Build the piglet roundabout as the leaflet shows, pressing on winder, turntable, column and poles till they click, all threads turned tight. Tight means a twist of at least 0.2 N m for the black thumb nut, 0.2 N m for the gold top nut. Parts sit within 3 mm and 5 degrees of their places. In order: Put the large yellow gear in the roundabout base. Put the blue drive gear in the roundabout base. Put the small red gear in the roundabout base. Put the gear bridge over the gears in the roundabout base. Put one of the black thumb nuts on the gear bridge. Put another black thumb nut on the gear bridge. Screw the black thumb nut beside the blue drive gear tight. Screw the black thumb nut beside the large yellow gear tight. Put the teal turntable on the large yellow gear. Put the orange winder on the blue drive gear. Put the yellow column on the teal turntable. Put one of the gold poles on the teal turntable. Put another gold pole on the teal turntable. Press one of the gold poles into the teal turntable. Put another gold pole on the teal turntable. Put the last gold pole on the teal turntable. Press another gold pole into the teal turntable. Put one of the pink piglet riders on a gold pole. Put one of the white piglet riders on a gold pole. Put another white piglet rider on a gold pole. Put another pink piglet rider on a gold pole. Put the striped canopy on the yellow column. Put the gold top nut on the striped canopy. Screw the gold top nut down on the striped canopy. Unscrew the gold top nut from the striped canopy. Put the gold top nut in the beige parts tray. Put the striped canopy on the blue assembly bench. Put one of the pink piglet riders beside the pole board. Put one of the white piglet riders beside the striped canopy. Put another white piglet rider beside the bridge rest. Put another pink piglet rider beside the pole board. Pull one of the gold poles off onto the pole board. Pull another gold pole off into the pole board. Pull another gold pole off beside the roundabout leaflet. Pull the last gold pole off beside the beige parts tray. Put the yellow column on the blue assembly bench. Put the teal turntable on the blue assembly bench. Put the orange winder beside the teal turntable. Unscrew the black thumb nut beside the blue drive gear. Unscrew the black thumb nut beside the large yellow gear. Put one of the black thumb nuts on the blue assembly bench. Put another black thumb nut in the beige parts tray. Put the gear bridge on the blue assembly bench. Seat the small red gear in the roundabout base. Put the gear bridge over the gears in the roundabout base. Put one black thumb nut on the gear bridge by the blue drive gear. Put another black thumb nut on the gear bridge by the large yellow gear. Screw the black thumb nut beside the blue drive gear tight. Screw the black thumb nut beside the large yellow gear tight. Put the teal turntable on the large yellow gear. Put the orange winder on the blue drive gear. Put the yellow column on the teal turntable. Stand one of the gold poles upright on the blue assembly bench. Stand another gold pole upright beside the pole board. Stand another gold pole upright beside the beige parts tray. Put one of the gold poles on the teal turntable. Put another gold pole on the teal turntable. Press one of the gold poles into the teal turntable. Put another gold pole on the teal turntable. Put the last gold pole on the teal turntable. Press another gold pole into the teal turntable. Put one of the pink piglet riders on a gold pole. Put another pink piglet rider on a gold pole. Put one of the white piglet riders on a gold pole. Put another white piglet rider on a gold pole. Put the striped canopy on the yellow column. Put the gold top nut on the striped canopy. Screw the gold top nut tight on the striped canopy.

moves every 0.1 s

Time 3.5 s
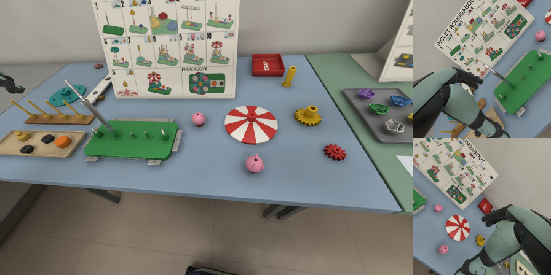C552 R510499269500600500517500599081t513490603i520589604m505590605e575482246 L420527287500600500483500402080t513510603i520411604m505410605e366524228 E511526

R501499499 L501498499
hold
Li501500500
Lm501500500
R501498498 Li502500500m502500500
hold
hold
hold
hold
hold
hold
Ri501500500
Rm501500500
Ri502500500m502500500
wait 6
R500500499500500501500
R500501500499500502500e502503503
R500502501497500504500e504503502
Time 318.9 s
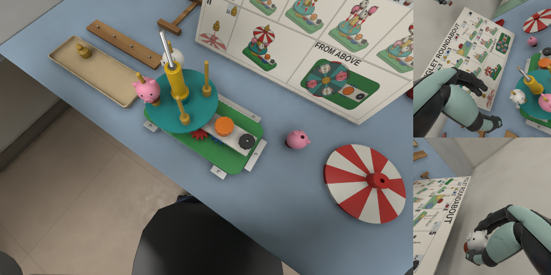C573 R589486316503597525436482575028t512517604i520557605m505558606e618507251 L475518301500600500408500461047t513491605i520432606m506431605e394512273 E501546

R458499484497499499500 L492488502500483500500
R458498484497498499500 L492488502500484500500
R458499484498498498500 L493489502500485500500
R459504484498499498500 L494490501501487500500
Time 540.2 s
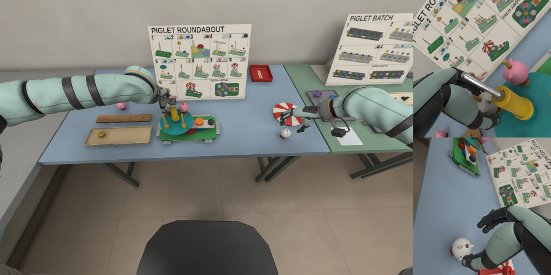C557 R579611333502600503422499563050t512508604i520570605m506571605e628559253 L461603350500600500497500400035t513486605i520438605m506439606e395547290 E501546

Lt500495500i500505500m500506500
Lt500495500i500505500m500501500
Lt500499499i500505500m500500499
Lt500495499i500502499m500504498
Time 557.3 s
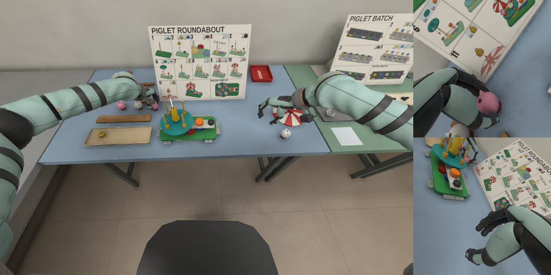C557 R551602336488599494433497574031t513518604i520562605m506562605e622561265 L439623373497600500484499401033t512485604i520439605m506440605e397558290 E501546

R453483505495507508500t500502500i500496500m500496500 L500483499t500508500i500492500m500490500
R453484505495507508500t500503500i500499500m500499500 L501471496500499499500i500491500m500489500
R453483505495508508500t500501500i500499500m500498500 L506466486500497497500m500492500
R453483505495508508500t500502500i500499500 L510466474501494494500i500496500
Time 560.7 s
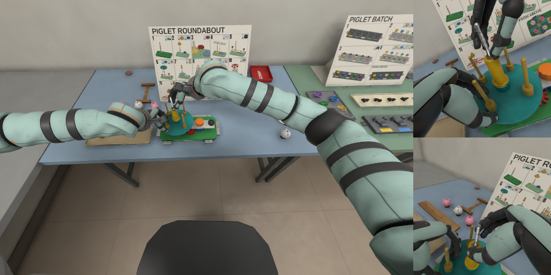C557 R471591343445582482469500595026t513520604i520559605m506559605e570568299 L462610334534594508523500403030t513483605i520440605m506439605e384554279 E501546

L503505499t501493499i500503500m499503500
L502500499t500499500i500501500m499500500
Lm500500501
Li500499500
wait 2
L501497499m500500499
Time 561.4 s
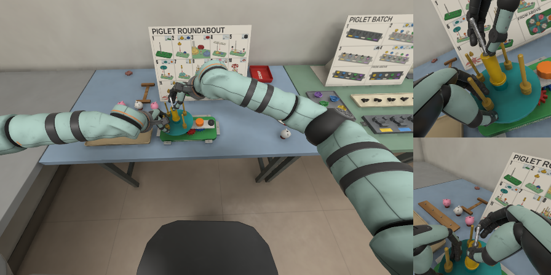C557 R471591343445582483469499595026t513520604i520559605m506559605e570568299 L462611334534594508523500403028t513481605i520440605m506440606e385555280 E501546

hold
hold
hold
Rt500504500i500496500m500495500 Lt500495500i500505500m500504500
hold
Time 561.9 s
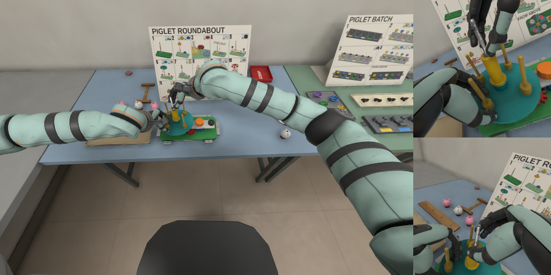C557 R471591343445582483469499595023t513522604i520557605m506557605e570568299 L462610334534594508523500403024t513479605i520442605m506442605e385555280 E501546

Rt500504500i500496500 Lt500495500i500505500m500504500
Rt500503500i500496500m500495500 Lt500495500i500505500m500505500
Rt500503500i500496500m500495500 Lt500496500i500505500
Rt500503500i500496500m500495500 Lt500496500i500505500m500505500
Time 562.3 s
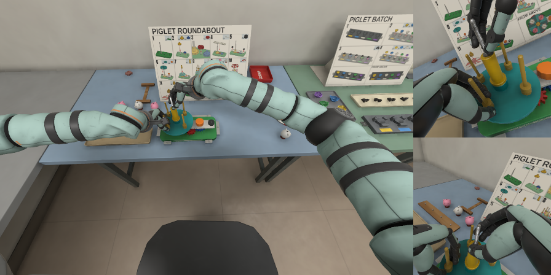C557 R471591343445582483469499595013t513526604i520552605m506551605e570568299 L462610334534594508523500403013t513474605i520448606m506447605e385555280 E501546

Rt500503500i500496500m500495500 Lt500495500i500506500m500505500
Rt500503500i500496500m500495500 Lt500495500i500506500m500505500
Rt500503500i500495500m500495500 Lt500493498i499504499m500503499
Rt500504500i500495500m500495500 Lt502478490i497510495m499509495
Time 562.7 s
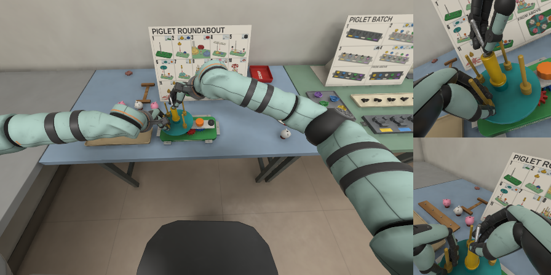C557 R471591343445582483469499595005t513529604i520547605m506546605e570568299 L462610334534594508523500403009t513472605i520451606m506450606e385555280 E501546

Ri500495500m500496500 Lt504466481i496516491m499515491
Rt500504500i500495500m500500499 Lt505464478i496518490m499517490
R500499498t499504500m500500499 Lt505466480
R500501498t500506498i499496498m499495498 Lt505469482i497516492m497517491
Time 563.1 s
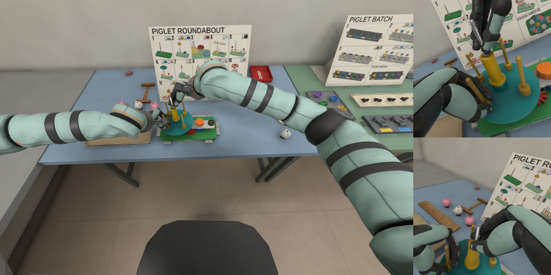C557 R470591343445582483469499595000t513532605i521544606m506545605e569568299 L462610334534594508523500403001t511467603i521459602m502448605e385555280 E501546

R500502498t501507497m499494498 L500497499t506471484i496511495m502518490
R499503498t501508497i498495498m499492498 L500496499t507470482i498500501m501523487
R499504498t500506498i499496499m499494498 L501495499m498524486e502495503
R500505497i499497499 L501494499t507469481i498503499m500526485
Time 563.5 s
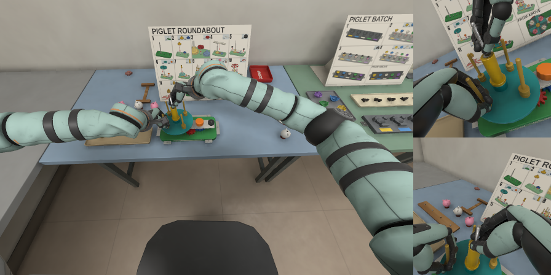C557 R470591344445582483469499595000t513532604i520543605m505544605e569568299 L462609334533594508523500403000t510466602i519461601m504445606e384554280 E501546

L500495499i498504499
hold
R500505497 L500495499m500525486
Lt509470482m499528484
hold
